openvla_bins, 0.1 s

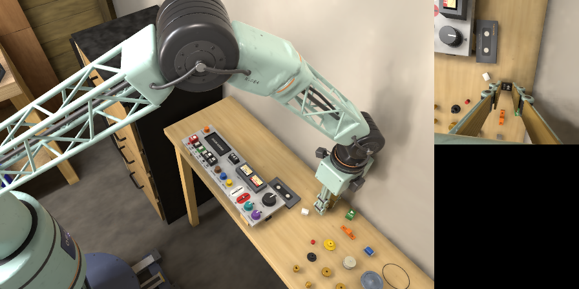R 345 191 1023, 2 63 78, 82 -45 34, 29. Base. Camera 947, -2 -63 -78

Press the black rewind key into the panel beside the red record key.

128 128 128 128 128 128 29 128 128 128
